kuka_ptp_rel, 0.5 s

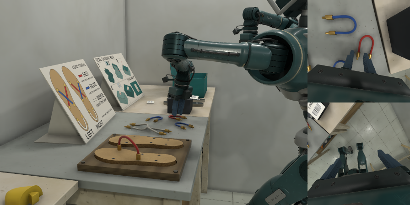R joints 121 48 -89 124 -59 98 -101, 314 -159 260, 0 0 -100, 0 -100 0, 110. L joints 99 41 -113 106 -97 67 -117, 475 172 37, 17 -1 -98, -7 -100 -1, 28. Torso joints 346. Base. Camera -350 1223 375, 66 -72 -21, -74 -68 0

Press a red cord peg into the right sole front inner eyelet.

R: PTP_REL {A1 -0.05, A2 0.00, A3 -0.03, A4 -0.06, A5 -0.05, A6 0.00, A7 -0.07}
L: PTP_REL {A1 -2.61, A2 -0.96, A3 -0.97, A4 -0.86, A5 -2.78, A6 -1.61, A7 4.00}
